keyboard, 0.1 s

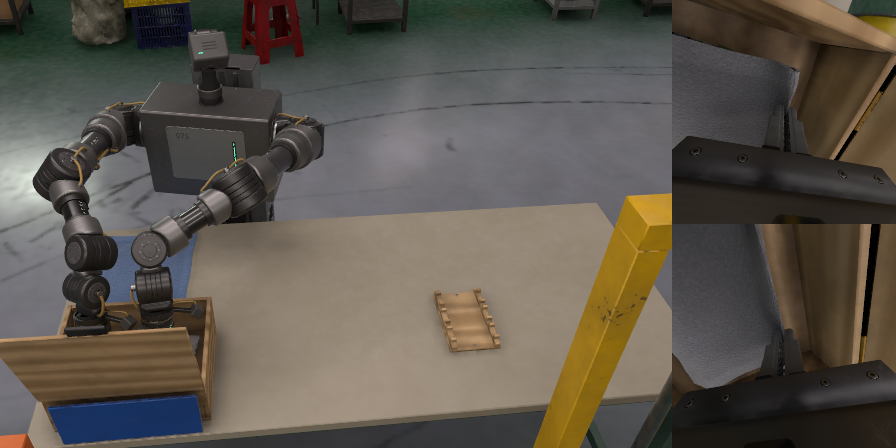R -506 1167 902, 3 94 -34, 11 -34 -94, 4. L -367 1167 915, 3 94 -34, 10 -34 -94, 4. Base. Camera 1259, 1 63 78, 100 -1 0

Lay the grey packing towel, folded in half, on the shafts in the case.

R> f3 s5 x4 L> f2 s4 x4
